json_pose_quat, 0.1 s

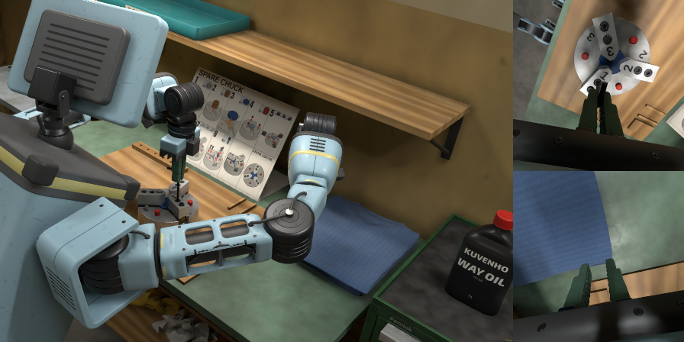R 600 -321 162, 0 -1 -100, -100 0 0, 22. L 426 -49 182, -1 2 -100, 96 29 -1, 6. Base. Camera -377 -901 893, 69 52 -50, 65 -75 11
{"right": {"position": [0.600, -0.321, 0.162], "rotation": [0.003, 0.709, -0.705, 0.001], "gripper": 0.022}, "left": {"position": [0.426, -0.049, 0.182], "rotation": [0.013, -0.595, -0.804, -0.006], "gripper": 0.006}, "base": [0.000, 0.000, 0.000]}

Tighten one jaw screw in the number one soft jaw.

{"left": {"position": [0.426, -0.049, 0.189], "rotation": [0.013, -0.575, -0.818, -0.006], "gripper": 0.000}}
